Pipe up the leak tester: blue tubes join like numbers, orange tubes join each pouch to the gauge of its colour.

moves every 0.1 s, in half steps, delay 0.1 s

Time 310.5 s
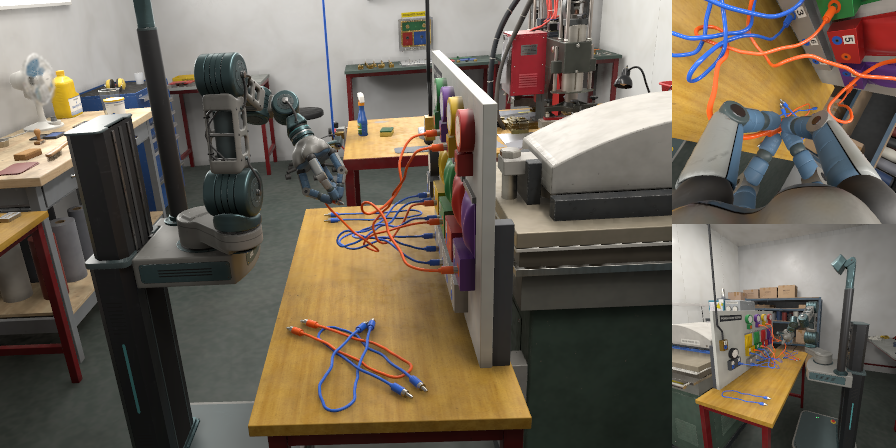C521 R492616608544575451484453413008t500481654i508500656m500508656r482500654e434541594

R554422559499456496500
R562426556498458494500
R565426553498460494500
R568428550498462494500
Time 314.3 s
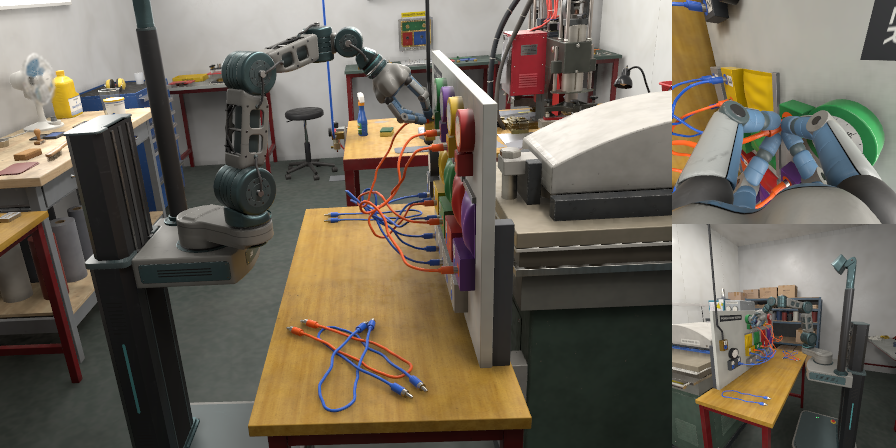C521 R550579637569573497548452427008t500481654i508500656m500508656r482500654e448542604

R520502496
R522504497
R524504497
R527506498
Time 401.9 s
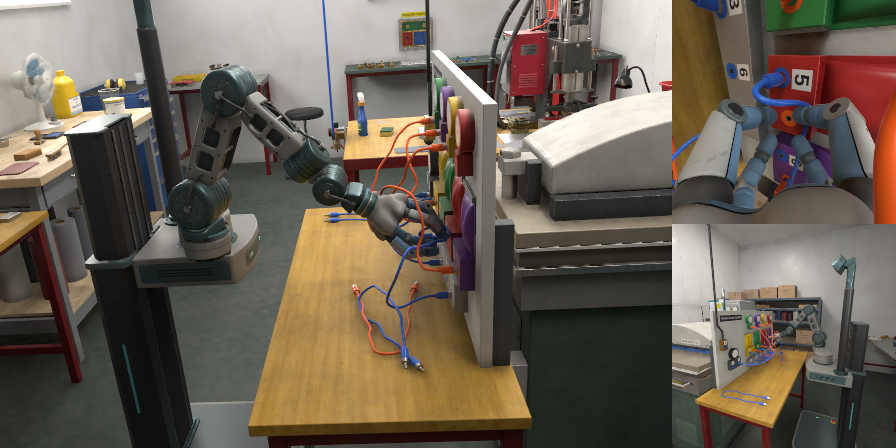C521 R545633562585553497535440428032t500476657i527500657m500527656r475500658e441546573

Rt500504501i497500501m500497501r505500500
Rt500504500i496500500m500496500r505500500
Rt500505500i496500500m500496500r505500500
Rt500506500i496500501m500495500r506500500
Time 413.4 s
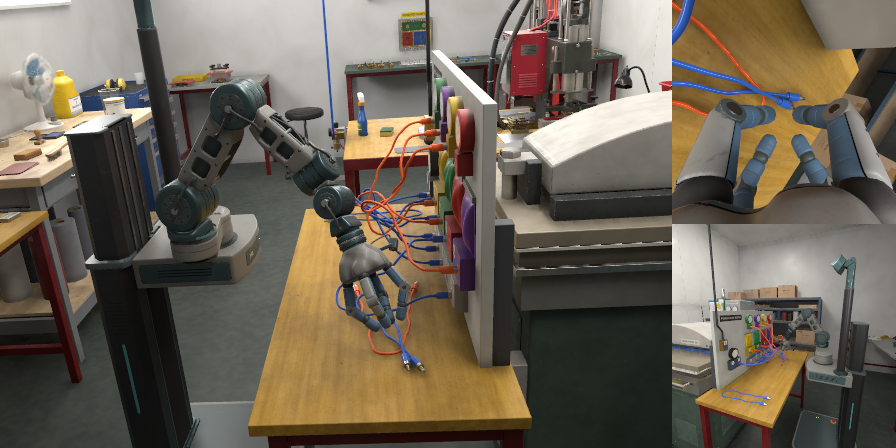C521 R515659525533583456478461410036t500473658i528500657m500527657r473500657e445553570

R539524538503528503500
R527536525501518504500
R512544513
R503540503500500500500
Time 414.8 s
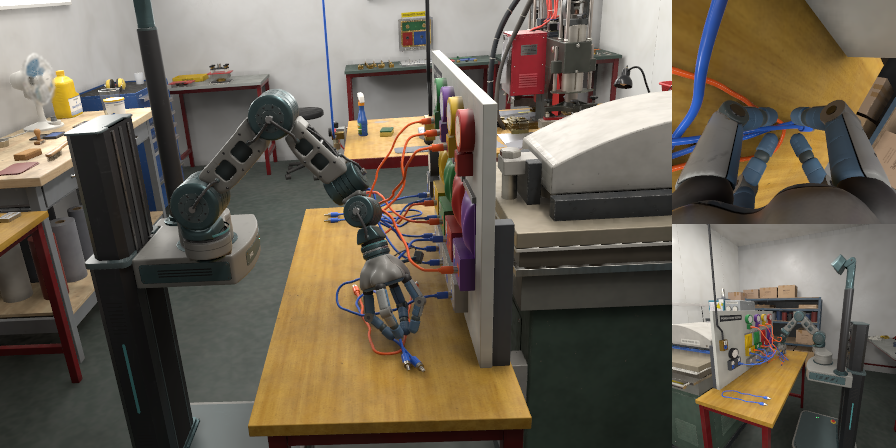C521 R522670532525585453465462414028t500477658i523500657m500524657r477500657e462561575

R500504500t500505500i495500500m500496500r505500500
R501504502t500505500i495500500m500496500r505500500
R501504502t500506500i495500500m500496500r505500500
Rt500506500i495500500m500496500r505500500
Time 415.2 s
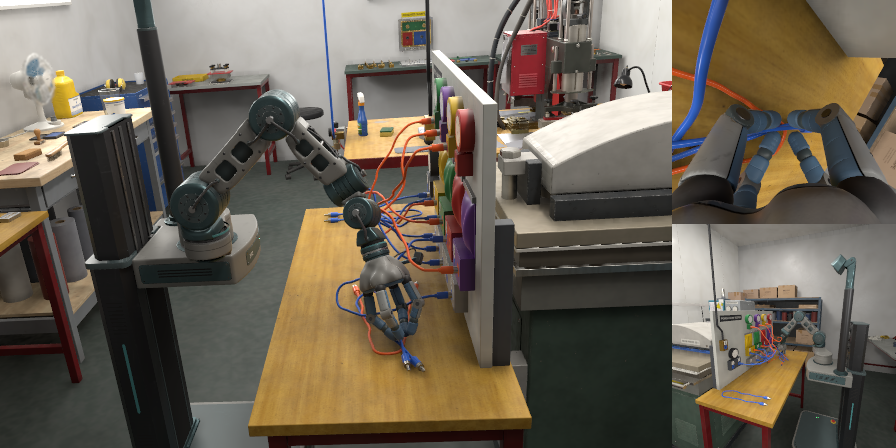C521 R522671532525585453465462414019t500482658i519500657m500520657r481500658e463561576

Rt500506499i495500500m500496500r506500499
Rt500507499i495500500m500496500r507500499
Rt500502499i495500500m500496500r507500499
R497500499i495500500m500496500r507500499
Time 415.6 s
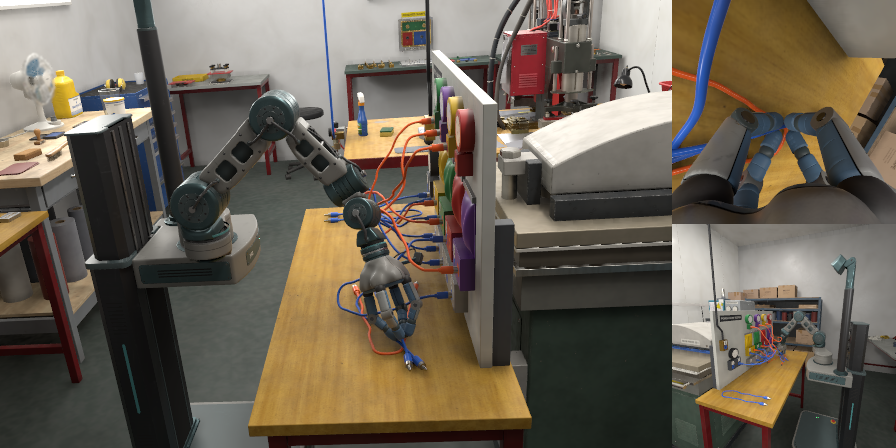C521 R522671532525585453465462414011t500486659i513500658m500516657r484500659e463561576

R489496493i495500500m500496500r503500498
R479492486i495500500m500496500
R463492476i494500500m500495500r503500498
R451496469i493500499m500494500
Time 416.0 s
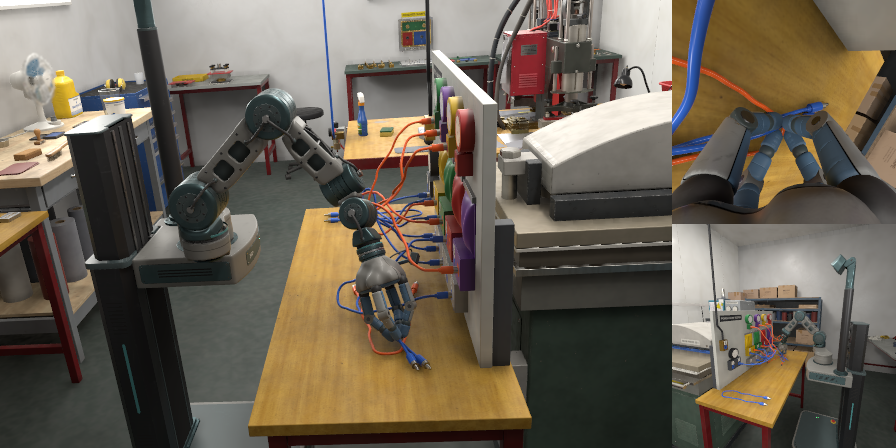C521 R519670530525585453465462414009t500485658i510500659m500513658r484500659e461560575

R446500467497500499500i492500499m500494499r503500499e459492481
R443502465m500492499
R441506466497500499500m500491498
R446508467m500490498
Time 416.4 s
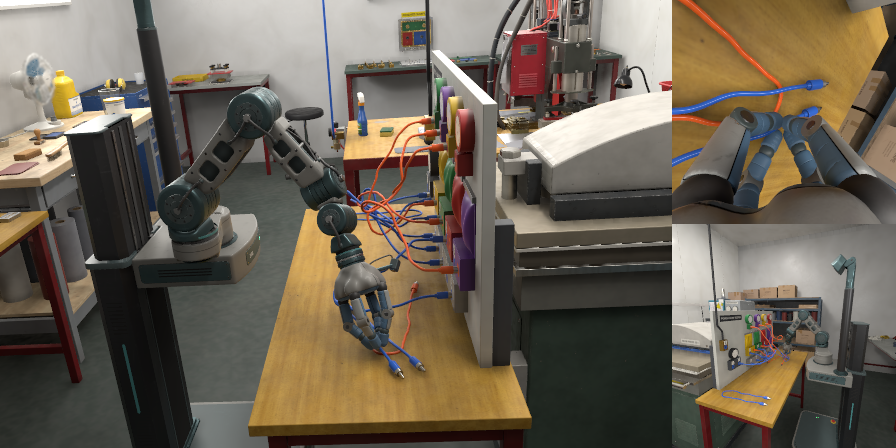C521 R507670523525584452465461415008t500485659i509500661m500512660r484500659e453558571

R448512468498500501500t500507497i486500493m500488494r510500496
R451514471t500516492i473500483m500474484r523500487
R464516480t500524486i461500471m500463472r535500477
R477512486499500498500t500524484i459500467m500461469r536500474
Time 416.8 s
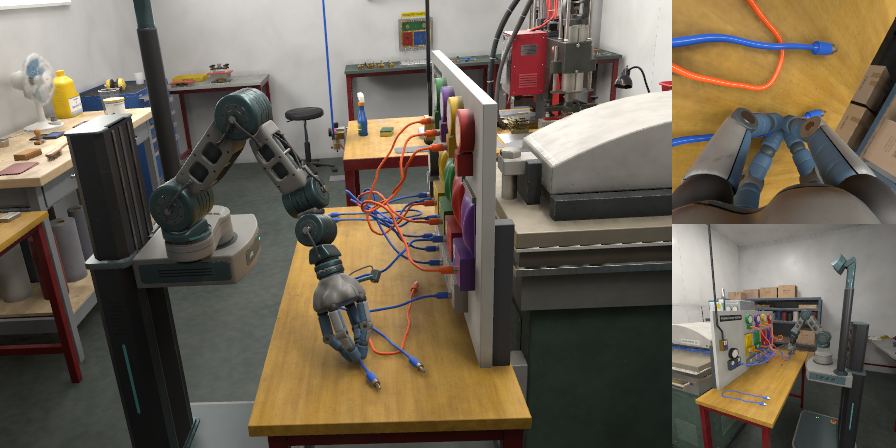C521 R497673517526583451465461415004t500487658i508500661m500510660r487500658e448558567

R487506493t500514490i473500478m500474479r524500483
R495500497t500496498i500500493m500499493r501500495
R500496500t500483501i520500497m500517498r484500500
R502492499t500481502i523500498m500519499r481500501
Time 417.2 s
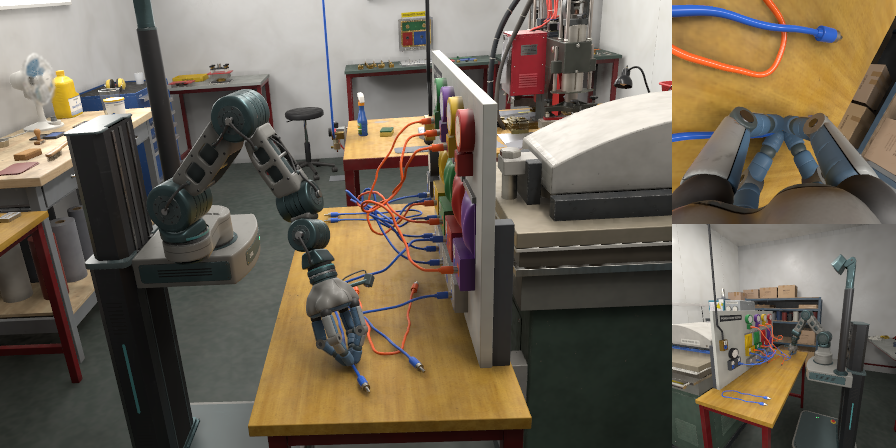C521 R494674516526583450464461415006t500487655i509500658m500511657r486500656e447558565

R503480495498500501500t500482502r482500502
R506468486496500499500t500493501i510500501r491500501
R512458471490500495500t500499500r498500500
R514458458485500492500t500502500r502500500
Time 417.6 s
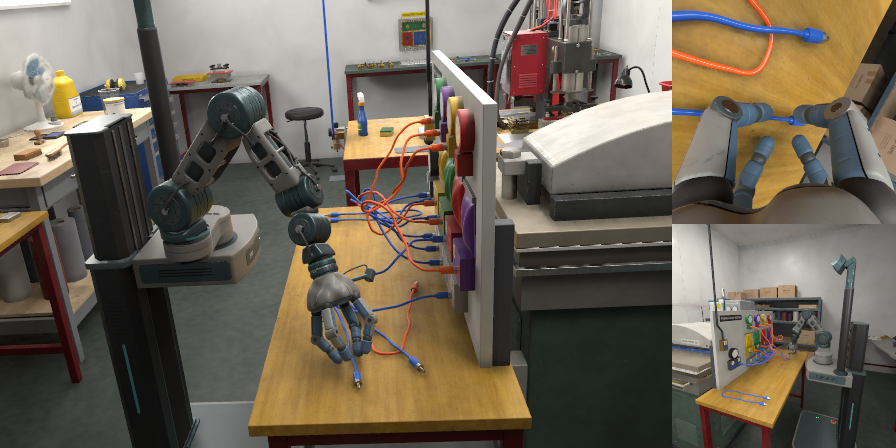C521 R495669513527581449464459416042t500468658i529500657m500529657r468500658e445556566

R515468460485502492500t500502500
R511482469487502493500
R507492483492500496500
hold
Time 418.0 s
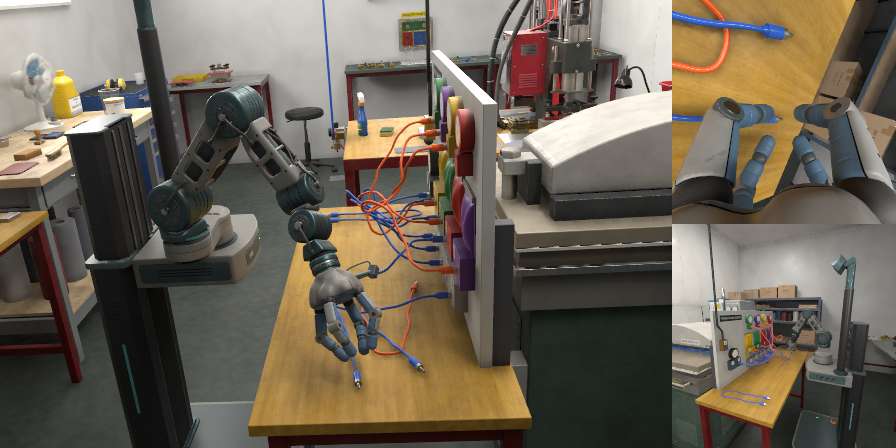C521 R498663506530575441461453421040t500470658i530500658m500529657r470500658e444556565

hold
hold
R514502504497502499500
R530502508
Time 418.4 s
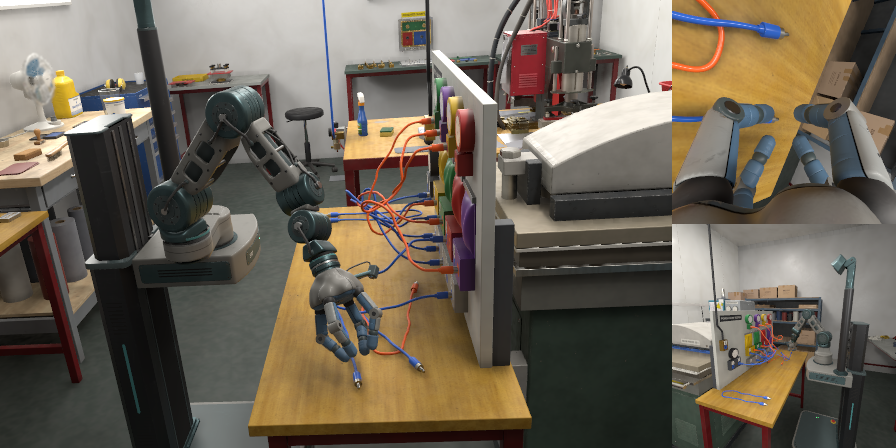C521 R498663505531574440461453421040t500470658i530500658m500529657r470500658e444556565

R548504514495504497500
R561506514493506498500
R574508517492506496500e561536521
R581508519492506496500
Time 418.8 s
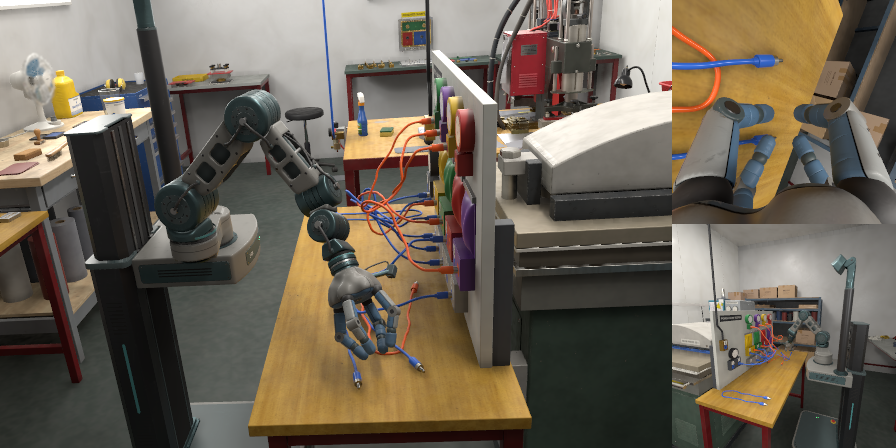C521 R509664508530571437458450424040t500470658i530500658m500529657r470500658e453559567

R577508518495504497500
R570514516497502499500
R547524509
R524534503
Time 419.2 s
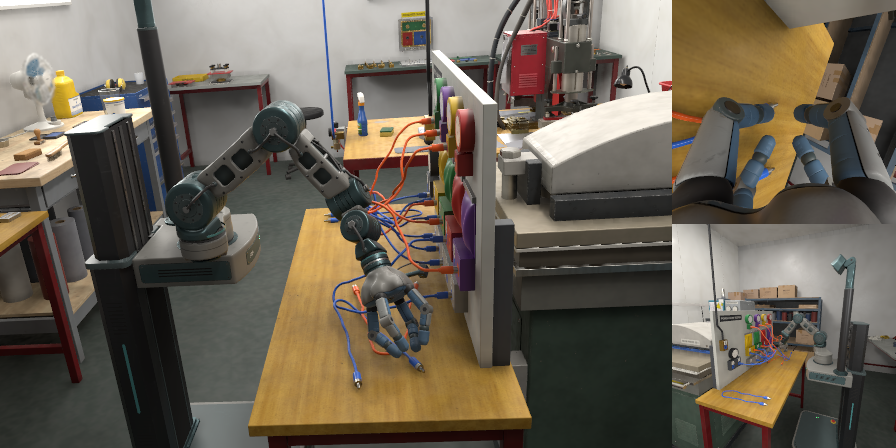C521 R525666511529569434455449427040t500470658i530500658m500529657r470500658e465566571

R508530500
R503522501
R500510500
hold
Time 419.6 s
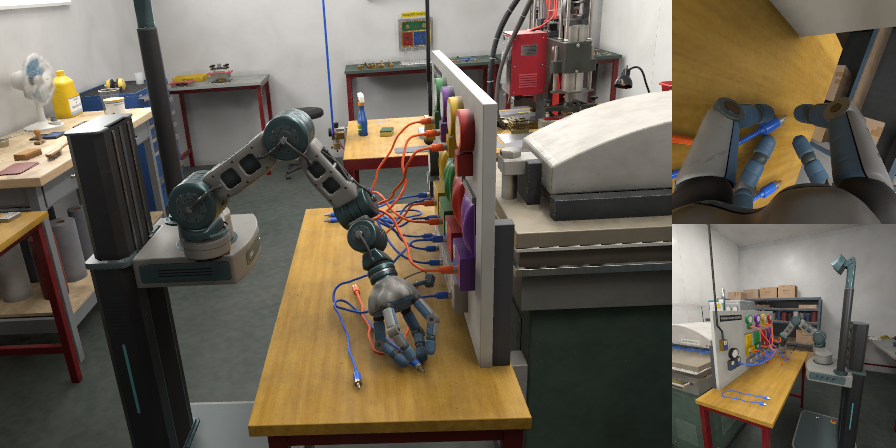C521 R527672511529569434455449427040t500470658i530500658m500529657r470500658e470571572

R500500500
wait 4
R499500498
hold
hold
hold
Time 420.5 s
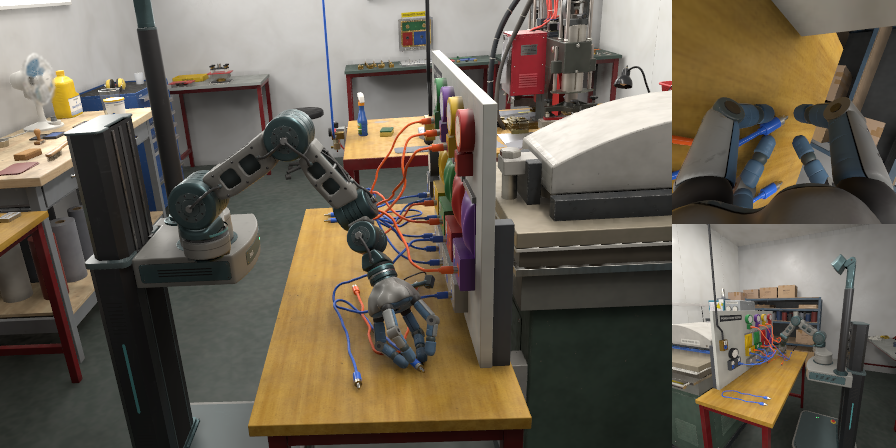C521 R527672511530569434455449427040t500470658i530500658m500529657r470500658e470572571

R500502500498496501500t500501500i498500500r501500500
R500506500498490501500t500507497i489500496m500491497r510500496
Rt500511495i484500493m500485494r516500493
R500504500m500485494r515500494
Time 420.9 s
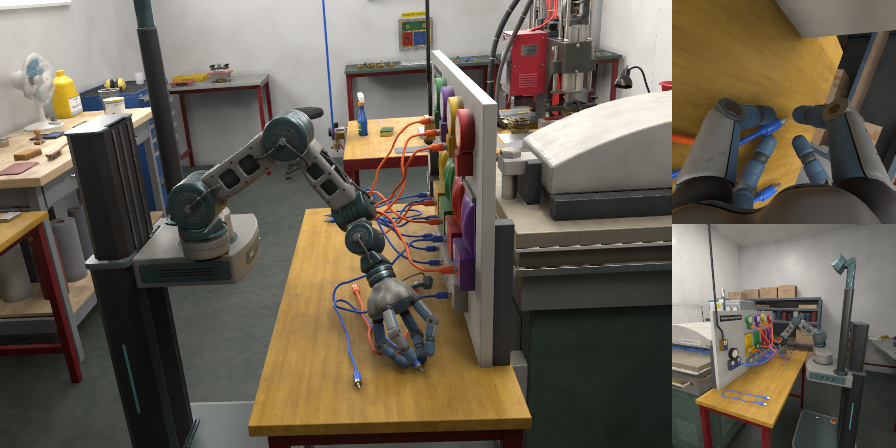C521 R527673511532568434458448425033t500474656i525500656m500526656r475500656e470572571

R501504502t500513494i481500490m500480490r519500490
R500504500t500511495i485500492m500484492r517500491
R500506500t500512495i488500493r516500491
R500506500i491500495r517500491
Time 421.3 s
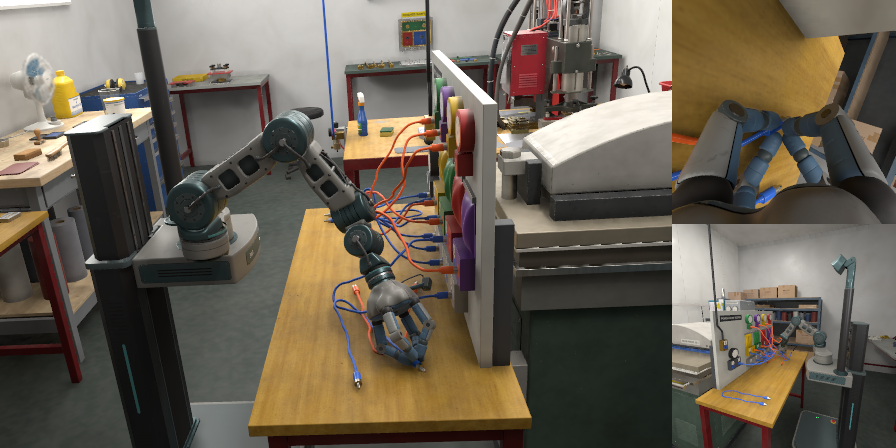C521 R527673511532568435458448425010t500481653i510500649m500510649r484500653e470572571

R500506500t500512494i489500494m500489493r519500489
Rt500515492i484500490m500484490r524500485
Rt500518490i480500486m500480486r528500480
Rt500521487i476500481m500476481r533500475
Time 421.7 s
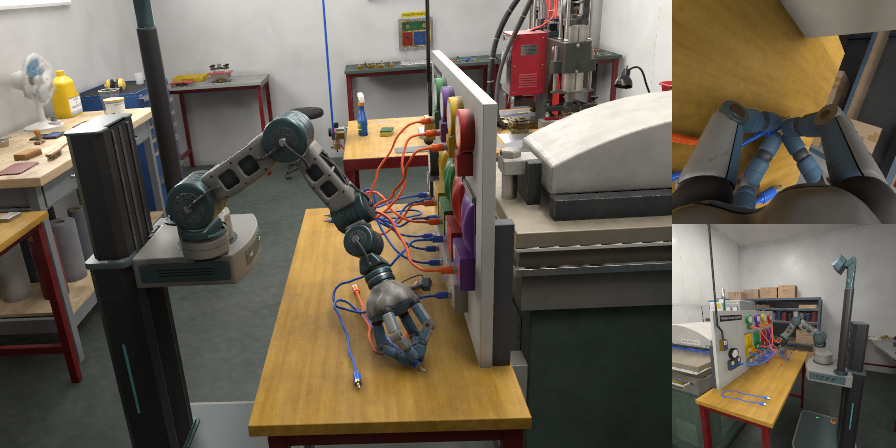C521 R527674511532568434458448425008t500482653i509500649m500509649r484500653e470572571

Rt500524484i473500477m500473477r536500470
Rt500526482i471500474m500471474r539500467
hold
hold
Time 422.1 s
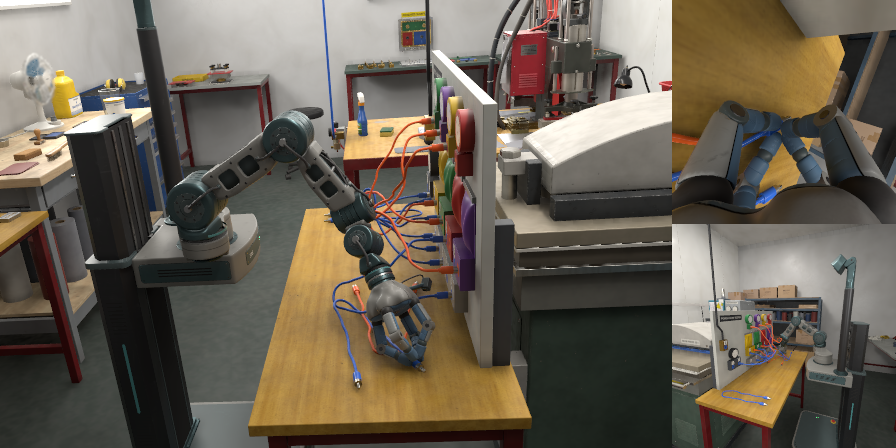C521 R527674511532568435458448425008t500482653i508500649m500509649r484500653e470572571

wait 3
R500504500
R500502500
hold
hold
R500500500t500523485i475500479m500474478r535500471
Rt500511495i490500494m500489494r520500488
R500498500500498500500t500497502i511500505m500510505r498500501
Rt500491504i519500508m500518508r489500504
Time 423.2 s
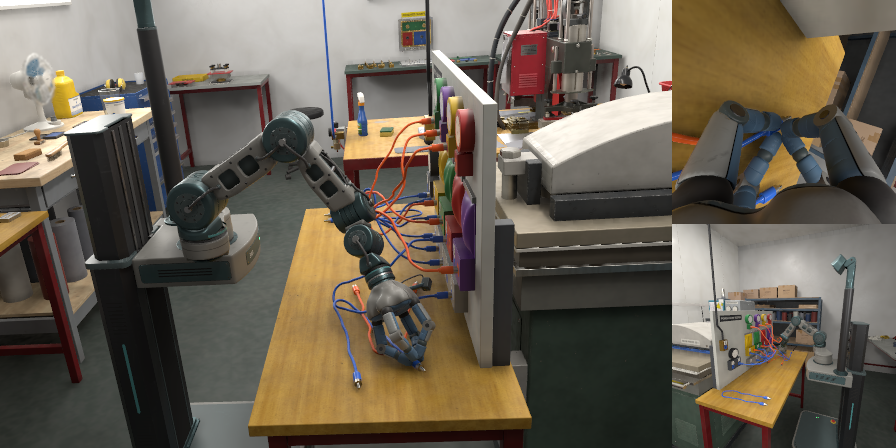C521 R527674511532569435458448425008t500482653i508500649m500509649r484500653e470572571

R500498500t500490505r487500505
R500500500497500499500t500490504i512500505r487500505
R502498499497500499500t500494503r493500503
Rt500494502r497500501
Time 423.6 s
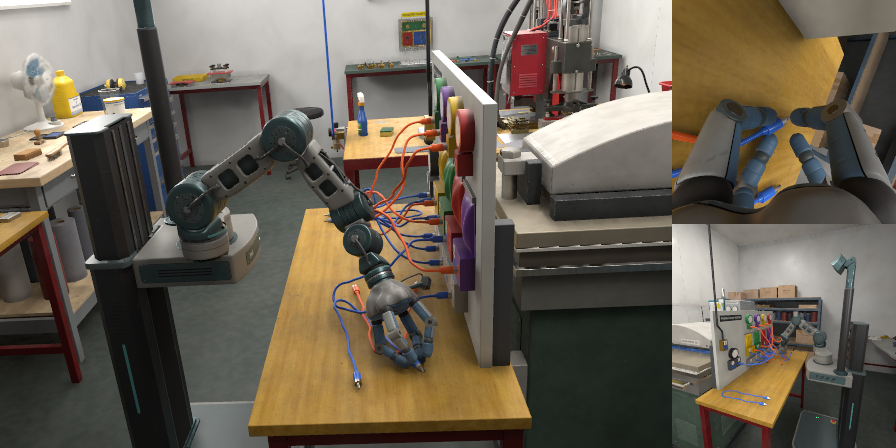C521 R527673511533568435459448425032t500474657i525500656m500525657r474500657e469572571

hold
hold
R501504502500496500500i501500500
R501506502500494500500t500504500i496500500m500496500r504500500
R501508502t500505500r505500500
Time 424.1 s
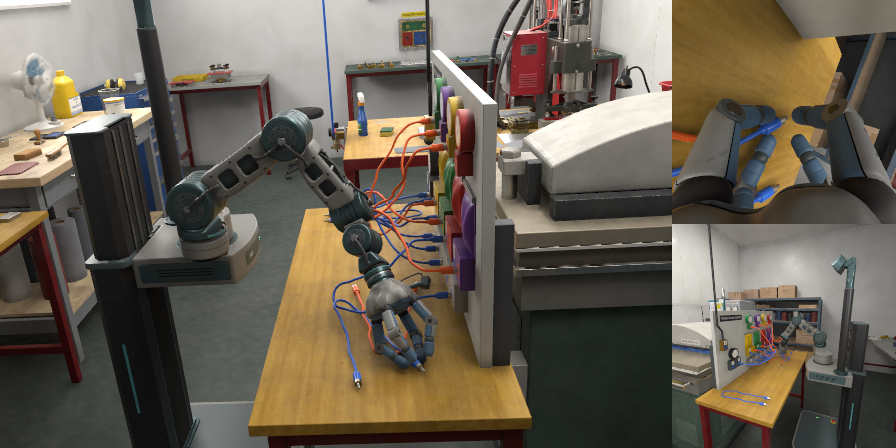C521 R527672511534567434459448425035t500472658i527500657m500527657r472500658e469571571

R500510500t500506500m500496500r505500500
R499508498t500505500i496500500m500496500r505500500
R499508498t500499500i496500500m500496500r499500500
Ri496500500m500496500
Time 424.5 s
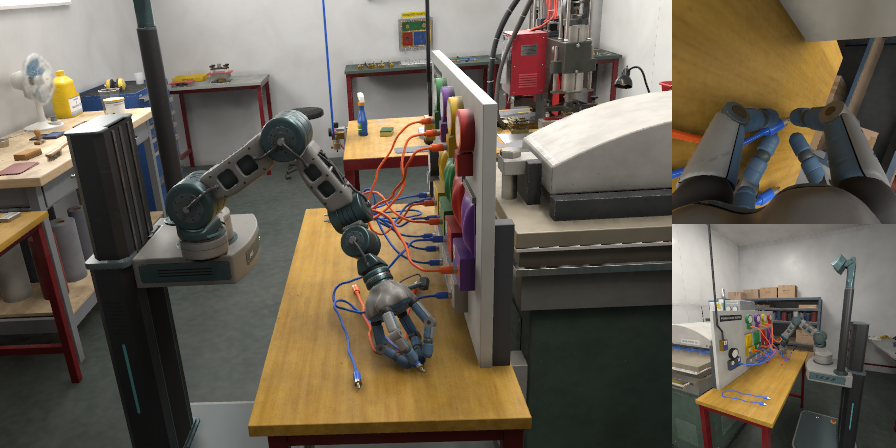C521 R527673511535568435461448424025t500478658i523500657m500523657r478500657e469572570

Ri496500500m500496500
R500508500i496500500m500496500
Ri496500500m500496500
Ri496500500m500496500r498500501
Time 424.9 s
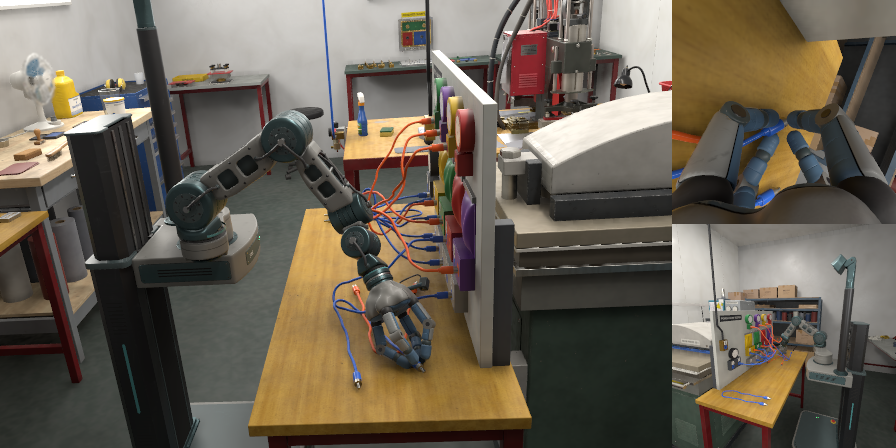C521 R527673511535567435461448424020t500478657i517500657m500517657r478500656e469572570

Ri495500500m500496500
Rm500496500
R500506500i495500500m500495500
R500504500i495500500m500495500
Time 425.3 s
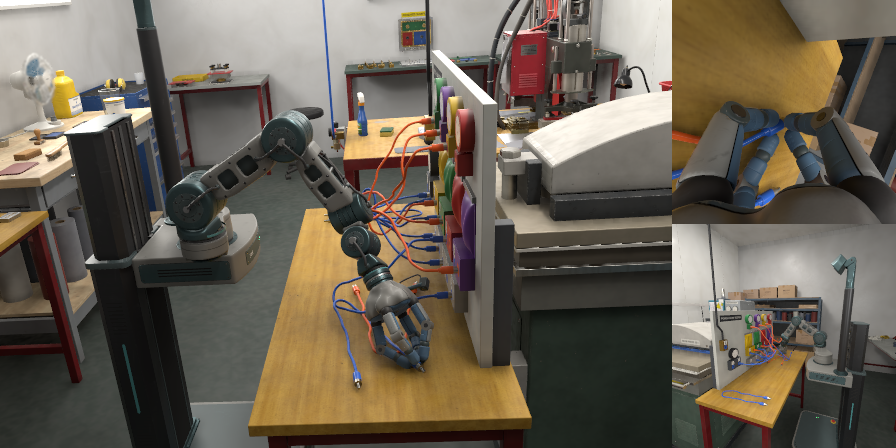C521 R527673511535567435461448425016t500478657i513500657m500514657r478500656e469572570

Ri495500500m500495500
Ri494500500m500494500
Rt500505498i489500494m500489494r508500497
Rt500519490i469500477m500469477r528500484
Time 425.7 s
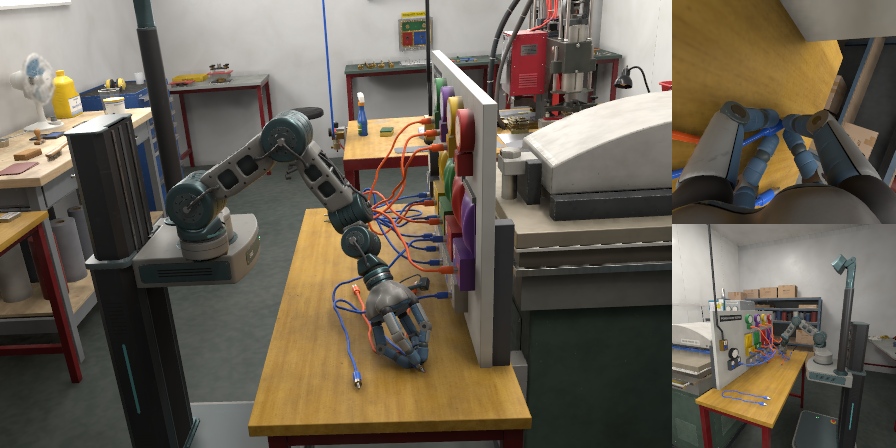C521 R527673511535567435461448424014t500478657i511500659m500511659r478500656e469572570

Rt500531479i455500456m500455456r544500466
R497500499500498500500t500533476i453500450m500453450r546500460
R491488505502492499500t500527482i458500460m500458460r541500468
R480476510503482501500t500522487i464500469m500464469r534500476
